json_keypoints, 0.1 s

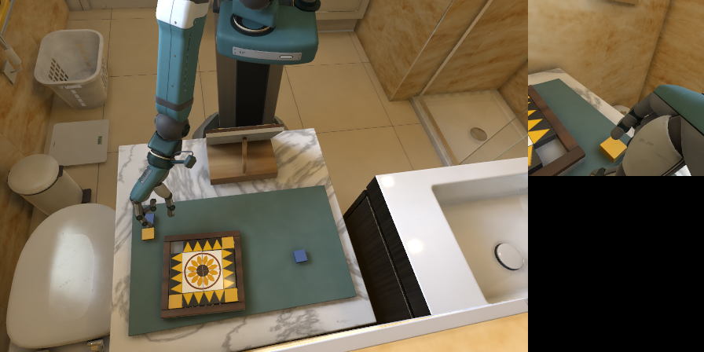R 644 -210 69, 45 25 -86, 56 -83 5, 26, tips 15 19 125, 15 75 125, 6 44 74. Base. Camera 936 -12 822, -49 7 -87, -1 100 9
{"arm": {"points": [589.9, -241.0, 172.3, 630.8, -191.5, 68.3, 656.4, -229.4, 70.5], "thumb": [15.0, 18.5, 124.9], "index": [15.0, 75.0, 125.4], "middle": [5.8, 43.6, 73.7]}, "base": [0.0, 0.0, 0.000]}

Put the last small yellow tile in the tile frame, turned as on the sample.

{"arm": {"points": [573.9, -263.3, 160.5, 628.7, -213.7, 63.3, 649.6, -254.0, 65.1], "thumb": [14.8, 18.7, 124.9], "index": [14.9, 74.3, 125.4], "middle": [5.7, 43.6, 73.2]}}
